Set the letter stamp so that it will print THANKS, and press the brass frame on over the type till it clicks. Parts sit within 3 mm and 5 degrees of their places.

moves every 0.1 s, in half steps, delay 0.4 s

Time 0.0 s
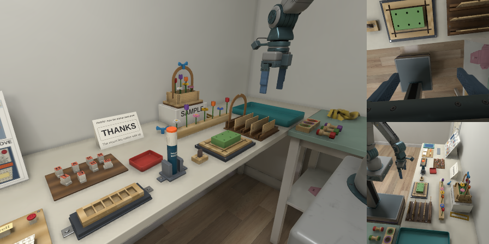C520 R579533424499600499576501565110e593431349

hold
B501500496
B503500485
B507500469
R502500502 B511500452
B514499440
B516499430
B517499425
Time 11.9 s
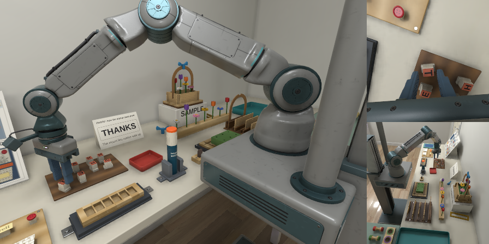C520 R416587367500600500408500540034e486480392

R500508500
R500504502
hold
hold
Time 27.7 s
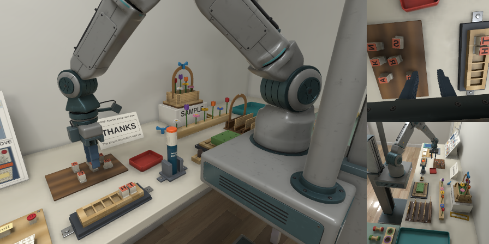C520 R433577376501600500566500425035e499462362

R473538520
R489530508
R498514500
hold
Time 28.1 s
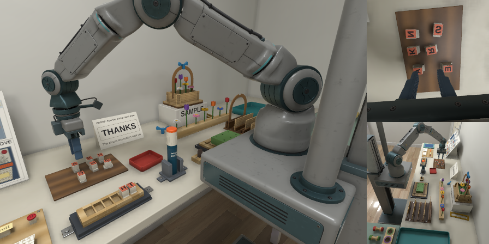C520 R415580389501600500566499425035e488476371

hold
hold
hold
hold
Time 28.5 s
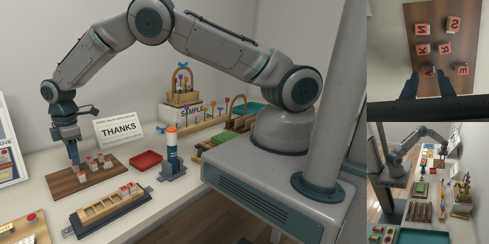C520 R411586391500600500566500425035e484482373

hold
R502500498
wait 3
R498502500
R496506501
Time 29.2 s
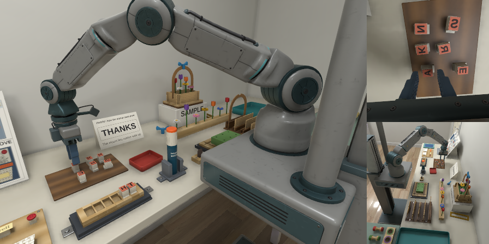C520 R411586391500600500566500425035e485482373

R496510501
R498512500
R498510500
R500510500
R500512500
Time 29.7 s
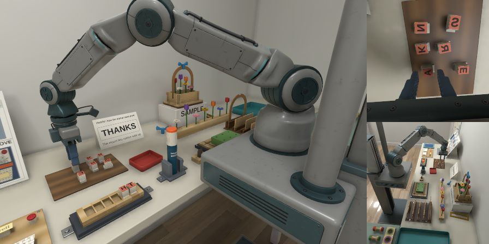C520 R410586391500600500566500425035e484482373

R500512500
R500512500
R500512500
hold
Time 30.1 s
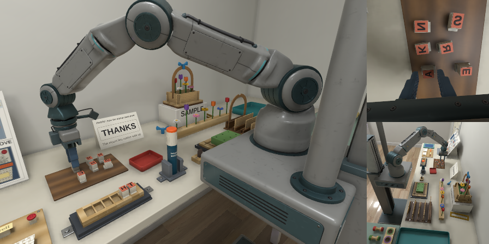C520 R410589391500600500566500425035e484484373

hold
R500500502
hold
hold
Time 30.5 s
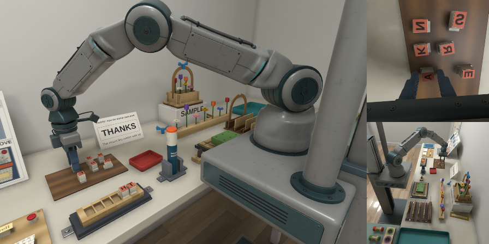C520 R410591391500600500566500425035e483486373

hold
R500498500500500500482
hold
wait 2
R500494500
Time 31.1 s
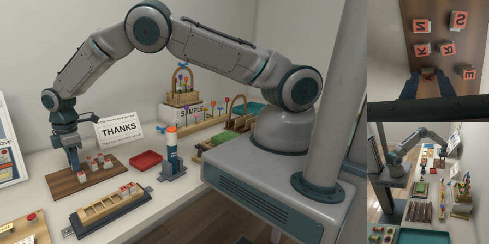C520 R410592391500600500566500425035e483486373

R502478500500500500495
R504458497
R511438492
R525434481
R548450462
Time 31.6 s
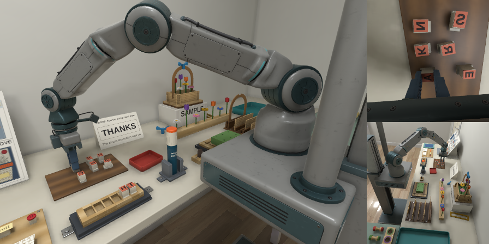C520 R410591391500600500566500425021e483486373

R570474443
R589492425
R600498417500500500500
R603500414
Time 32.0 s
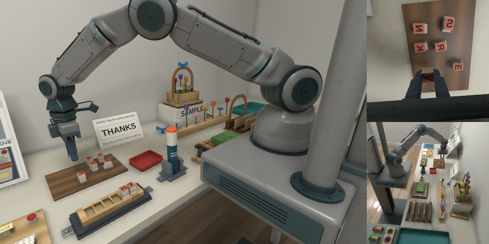C520 R411582390500600500566500425021e487478371

R603500414
R601500415
R595506422
R579518437
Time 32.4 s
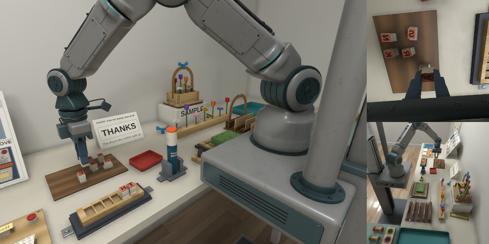C520 R429577375500600500566500425021e497464362

R555530457
R530536476
R512532489
R502518498
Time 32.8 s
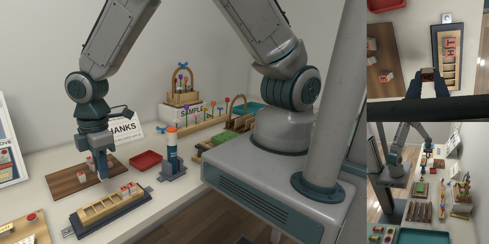C520 R447577360499600500566501425021e510454353

hold
hold
hold
R500500500
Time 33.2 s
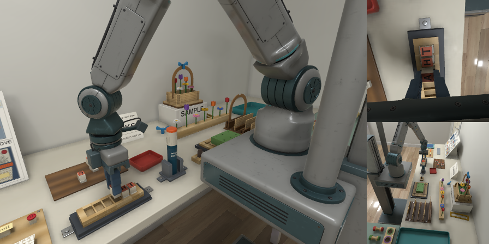C520 R458584352500600500566500425021e511454350

R502504500
R504510499
R502512500
R500512500
R500512500
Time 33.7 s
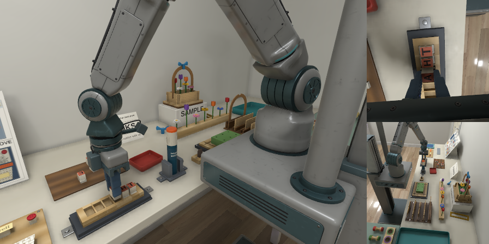C520 R457584352500600500566500425021e510455350

R500510500
R500506500
hold
hold
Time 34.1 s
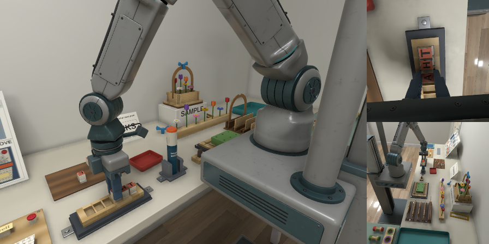C520 R458587352500600500566500425021e509456349

R500500500500500500511
hold
hold
hold
R500496500
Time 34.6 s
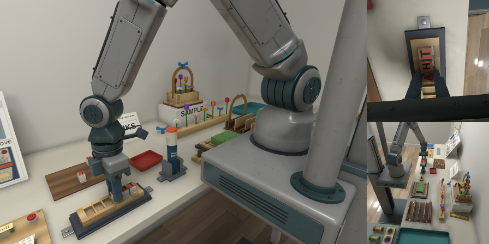C520 R458588352500600500566500425021e508457349

R500482502
R498464509500496500500
R489450525500486500503
R479450547500470500500
R465466572500442500500
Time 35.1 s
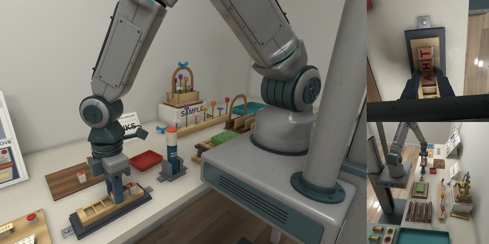C520 R458588352500600500566500425032e508457349

R457486590500418500500
R450498599500406500500
R451500601502402500500
R451500601502400500500
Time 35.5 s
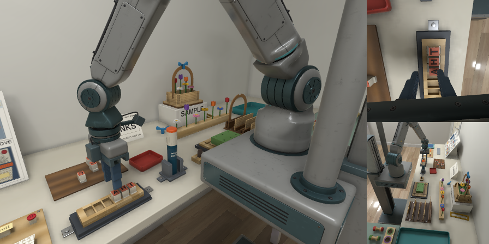C520 R455579357500600500574500432035e511452353

R452504597502404498500
R456518588500416498500
R467530570500432500500
R481538540500460500500
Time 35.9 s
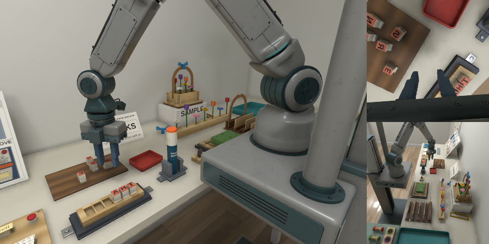C520 R446577376500600500599500488035e505453370

R491534516500482500500
R496522503
hold
hold
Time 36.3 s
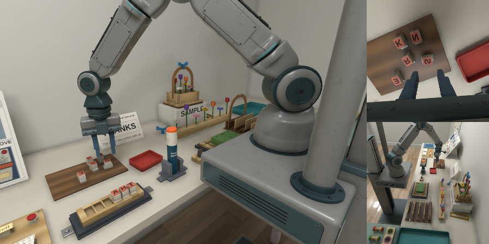C520 R437581394500600500589500546035e499459386

hold
hold
R502504500
R504508501500502502500
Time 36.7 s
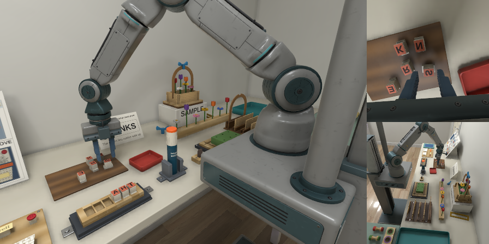C520 R436586396500600500585500553035e496463388

R504512501
R500512500
R500512500
R500512500
R500512500
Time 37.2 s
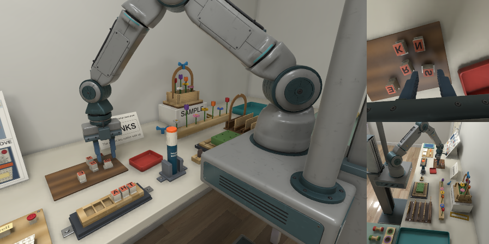C520 R436586396500600500585500553035e496463388

R500512500
R500512500
R500508500
hold
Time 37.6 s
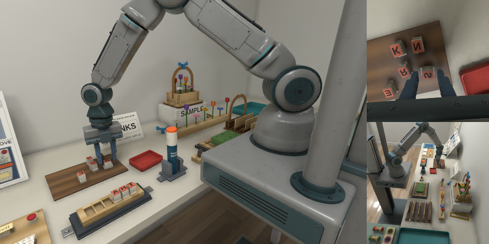C520 R436589396499600500585500552035e495464388

hold
hold
R500500500500500500482
hold
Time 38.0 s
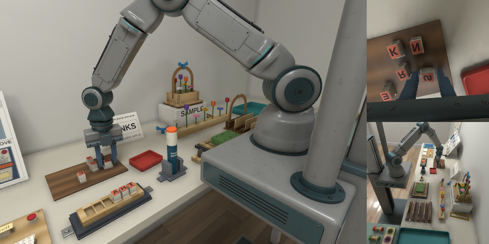C520 R436591396500600500585500552035e494466388

hold
hold
R502494500500500500496
R502478500
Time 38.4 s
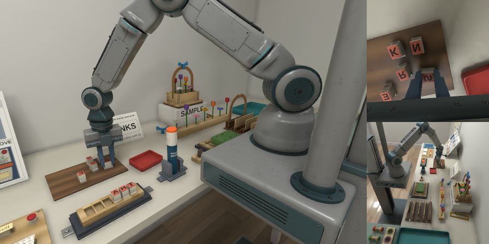C520 R436591396499600500585500552021e494466388

R502460498500498500500
R502440491500492498500
R505436475500478498500
R508448449500452500500
R512472428500428500500
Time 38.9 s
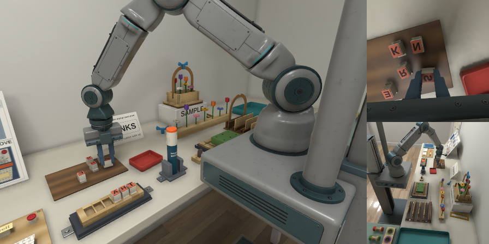C520 R436590396499600500585500552021e495465388

R514490416502414498500
R515498411502410498500
R517500409500408500500
R517500411498408500500
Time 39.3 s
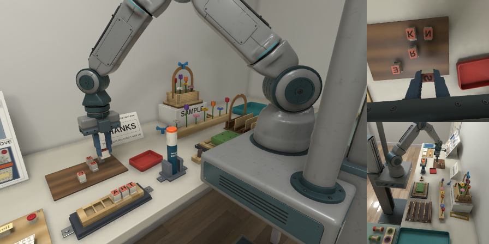C520 R437577389499600500571500571021e501458387

R515500411500408500500
R515500411500408498500
R515500409500408500500
R516506413500420500500
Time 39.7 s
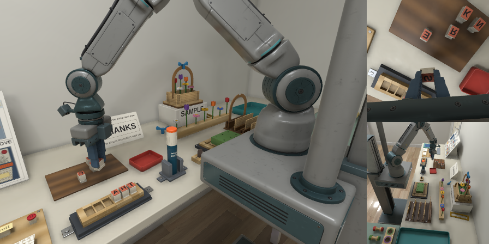C520 R441577371500600500514500599021e502456383

R513520422500444500500
R510532439500468500500
R506536466500486500500
R504528487
